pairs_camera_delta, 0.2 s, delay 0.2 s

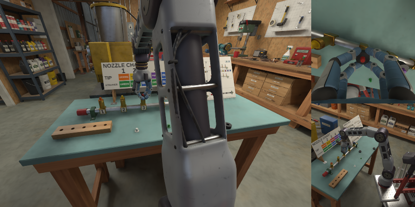R -69 -41 665, 0 89 46, 86 -23 46, 8, tips 20 -11 145, 18 13 146, -18 8 146, -18 -9 146. Base. Head -47 27. Camera 366, 0 -89 -46

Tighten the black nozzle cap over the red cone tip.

position x=+0 y=-2 z=+1 rotation rx=-0.3 ry=+34.8 rz=+18.0 grip=-8 thumb thumb_x=-3 thumb_y=+19 thumb_z=-9 index index_x=+1 index_y=-29 index_z=-16 middle middle_x=+1 middle_y=-28 middle_z=-16 ring ring_x=+1 ring_y=+30 ring_z=-18 | base forward=+0 left=+0 turn_left=+0.0
